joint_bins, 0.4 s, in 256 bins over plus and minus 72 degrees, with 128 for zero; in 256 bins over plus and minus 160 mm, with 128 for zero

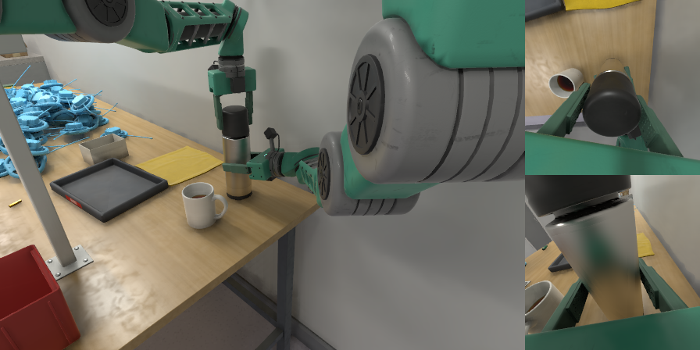R joints 4 1 31 37 -107 64 56, 602 -80 107, 60 77 -20, 79 -61 0, 72. L joints -28 59 14 15 146 107 -164, 599 -87 221, 0 0 -100, 37 -93 0, 72. Torso joints 373. Camera -188 -101 504, 87 -6 -49, -8 -100 -2

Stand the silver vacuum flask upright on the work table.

128 128 128 128 128 128 128 157 128 126 131 128 129 128 119 154 128
